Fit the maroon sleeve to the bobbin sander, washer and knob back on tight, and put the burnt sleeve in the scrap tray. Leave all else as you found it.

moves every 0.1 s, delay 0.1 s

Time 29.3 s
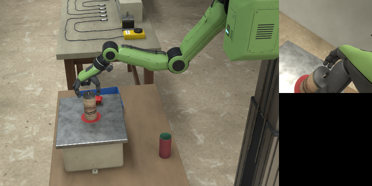C533 R444716577500600500400500495065t515507624i524586625m507587626r490540566e539681588

hold
hold
Rt500504500i500496500m500496500
Rt500506500i500494500m500493500
Rt500509500i500496500m500496499r500501499
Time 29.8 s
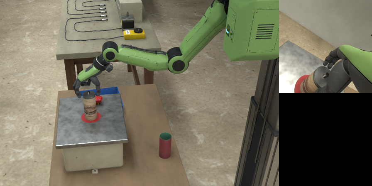C533 R443716577500600500400500495060t515509624i524584625m507585626r490540566e539681588

Rt500502500i500497500m500497500r500501500
Rt500498500i500495500m500495500
Rt499500500i500498500m500498500
Rt501514498i499494499m500494498r500500498
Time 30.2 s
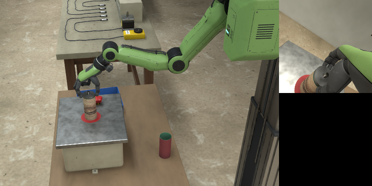C533 R444716577500600500400500495052t515512625i524579625m507578626r490541566e539681588

Rt502528495i499489498m499489497r500500497
R500497500t502528494i499487498m499488497r500500497
R500487500t501520497i499490499m500491498r500500497
R500478502500501501500t500517497i499491499r500500497
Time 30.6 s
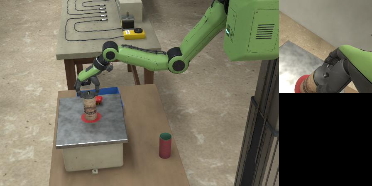C533 R444715577501600500400501495046t515516624i524577625m506577625r490541563e539681588

R502477512500504501500t500511498i500495499m500495499r500500497
R505481524500508500500t500510499i500496500m500496500r500500497
R508489539500513500500r500501497
R510499548500516500500m500495499r500501497
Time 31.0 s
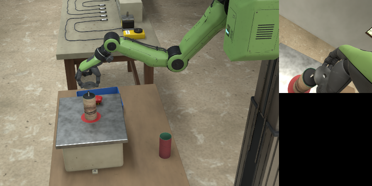C533 R445706584500600500400500504048t515515624i524578625m506578625r490541559e538681591

R509513547500515500500i499494499
R507526539500512500500
R504539523t500509499i499495499r500501499
R502547509
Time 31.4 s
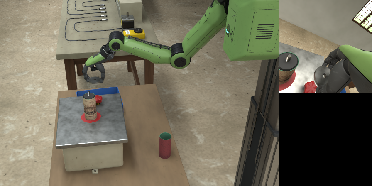C533 R448714603500600500403500524047t515515624i524577625m506578625r490542557e543683602

R501541502500499500500t500510499
R501530500t501511499
R500515500500499500500
hold
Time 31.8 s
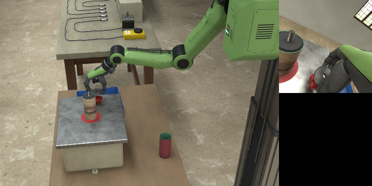C533 R449731604500600500403500523047t515515625i524577625m506578625r490543556e546685603

R500499500
hold
R501500500
R501506499501498500500
R501512499501497500500
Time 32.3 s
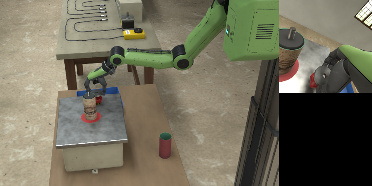C533 R449731604500600500403500522047t515515625i524577625m506578625r490543556e546685603

R501513499
R500509499500499500500
hold
hold
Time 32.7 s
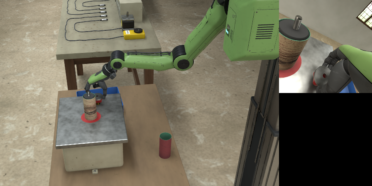C533 R449736603500600501402500520047t515515625i524577625m506578625r490543556e547685602

R501499500
hold
R500500500t500508499i500496500m500496499
Rt500503500i500499500m500499500
Rt500499500i500501500m500501500
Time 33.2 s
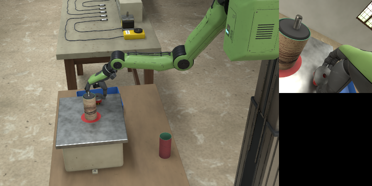C533 R449736604500600501402500520048t515515625i524578625m506578625r490543556e547685602

Rt500498500i500502500m500502500
Rt500497500i500503500m500503500
Rt500496500i500504500m500504500
Rr500499502
Rr500499505
R501498500t500497500i500504500m500504500r500498506
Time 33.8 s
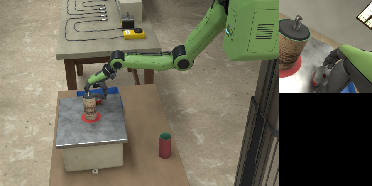C533 R449736603500600501402500520057t515510625i524582625m506583625r490542556e547685602

R501487500500501500500t500496500i500505500m500505500r500498506
R500474500500502500500r500499505
R500460500500502500500
R500451498500503500500
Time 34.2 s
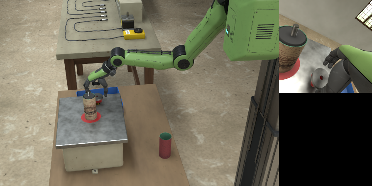C533 R449731603500600501402500521066t515507625i524587625m507587625r490540564e547685602

R498450491499500500500r500500501
R496455481500496500500
R493470467500490499500
R491486455500486499500
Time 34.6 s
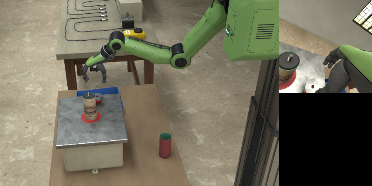C533 R448710600499600500402499520067t515506625i524588625m507588625r490540566e543683601

R490501451500484500500
R491513455500485500500
R494528471500491500500
R498538488
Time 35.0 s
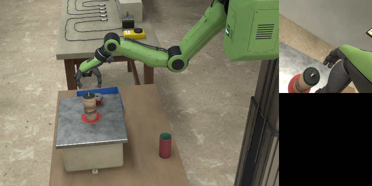C533 R444709580500600501400500498067t515506625i524588625m507588625r490540566e538681590

R500535497499499500500
R500524499
R500512499500500501500
hold
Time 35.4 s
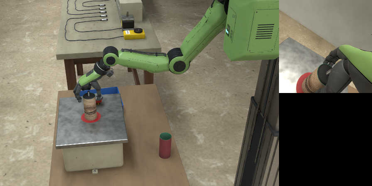C533 R444723577500600500400500495067t515506625i524588625m507588625r490540566e540682588

hold
hold
Rt500503500i500496500m500496500
Rt500511500i500489500m500488500
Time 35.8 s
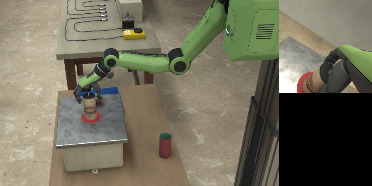C533 R444724577500600500400500495067t515506625i524588625m507588625r490540566e540682588

hold
Rt500504500i500498500m500498500
Rt501514498i499495499m500495498r500500498
Rt502526495i499489499m499489497r500500497
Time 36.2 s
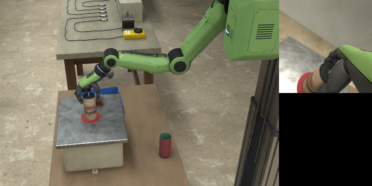C533 R444724577500600500400500495052t515513625i524579625m507580626r490540566e540682588

R500498500t502531493i498485498m499485496r500500497
R500492501t502527494i499487498m500487497r500500497
R500483501500501499500i499485497m500485496r500500497
R499472501t501523495i499487498m500487497r500500497
